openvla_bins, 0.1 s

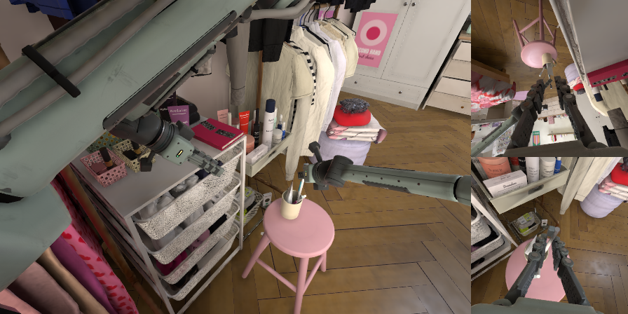R 241 65 787, -3 12 99, 100 -1 3, 12. L -57 24 581, 57 39 73, -51 -53 68, 24. Head 26 38. Camera 1152, 0 -79 -62

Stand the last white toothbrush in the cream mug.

128 133 131 128 128 128 14 128 128 128 128 128 128 52 128 128
